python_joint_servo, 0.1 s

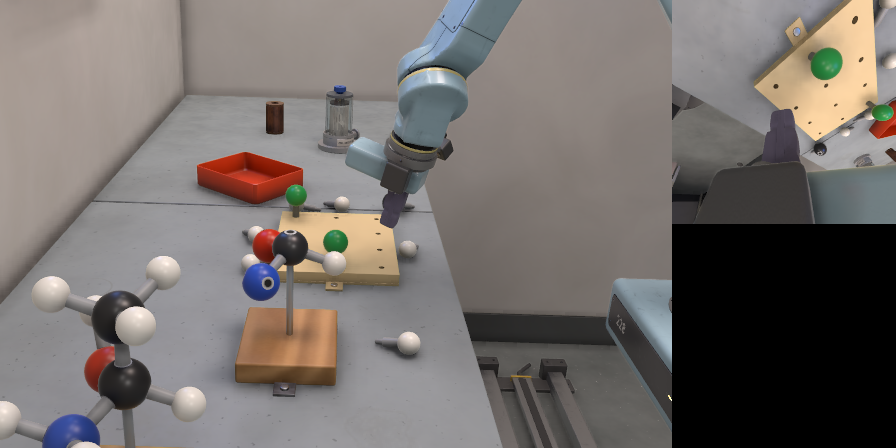R joints 22 27 6 126 -37 17 -57, 483 -150 98, 21 -16 -96, 89 -38 26, 0. Torso joints 481. Base. Camera 554 819 475, 0 -93 -37, -100 -1 3
arm.servo_j([0.380, 0.480, 0.096, 2.197, -0.646, 0.291, -0.993])
arm.gripper.move(0.000)
torso.move(0.481)
base.move(0.000, 0.000, 0.000)

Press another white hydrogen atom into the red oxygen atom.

arm.servo_j([0.576, 0.528, 0.218, 2.137, -0.530, 0.405, -1.327])
torso.move(0.482)
